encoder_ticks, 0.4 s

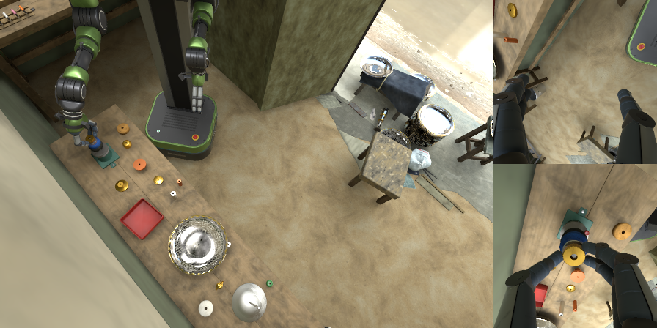R joints -10 14 83 -13 -59 -160, 614 -145 179, -1 -1 -100, -99 12 0, 27, tips 0 -25 145, 12 19 146, -12 19 146. L joints 6 -26 120 0 -109 0, 329 246 158, 43 4 -90, -90 -9 -43, 126, tips 0 75 145, 12 -74 147, -12 -74 147. Torso joints 813. Base. Camera 1081 479 1226, -41 2 -91, -14 99 9
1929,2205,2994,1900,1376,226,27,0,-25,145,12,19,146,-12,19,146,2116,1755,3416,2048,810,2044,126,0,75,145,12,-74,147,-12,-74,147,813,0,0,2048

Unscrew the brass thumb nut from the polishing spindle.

1878,2270,2902,1634,1157,773,36,0,-29,145,12,23,146,-12,24,146,2115,1756,3415,2048,810,2045,126,0,75,145,12,-74,147,-12,-74,147,813,0,0,2048
